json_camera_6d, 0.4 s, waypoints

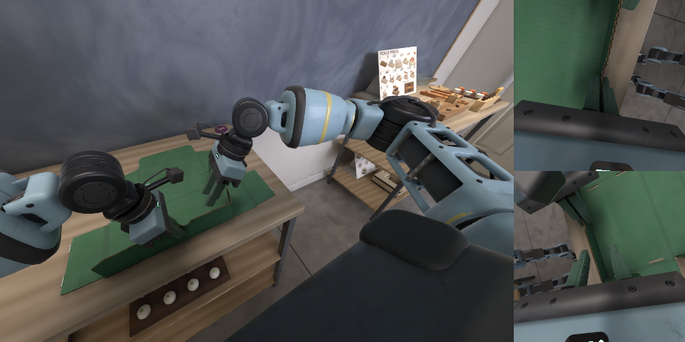R -116 59 413, -48 80 35, -38 -55 74, 32. L -186 142 405, 23 61 76, 50 59 -63, 3. Base. Camera 433, 0 -74 -68
{"right": {"position": [-0.116, 0.059, 0.413], "rotation": [-0.791, -0.228, -0.568, -0.376, -0.551, 0.745], "gripper": 0.032}, "left": {"position": [-0.186, 0.142, 0.405], "rotation": [0.837, -0.520, 0.167, 0.496, 0.594, -0.634], "gripper": 0.003}, "base": [0.000, 0.000, 0.000]}

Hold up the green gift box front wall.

{"right": {"position": [-0.134, 0.116, 0.418], "rotation": [-0.725, -0.138, -0.675, -0.490, -0.584, 0.647], "gripper": 0.032}, "left": {"position": [-0.187, 0.143, 0.406], "rotation": [0.838, -0.520, 0.168, 0.494, 0.590, -0.639], "gripper": 0.001}, "base": [0.000, 0.000, 0.000]}
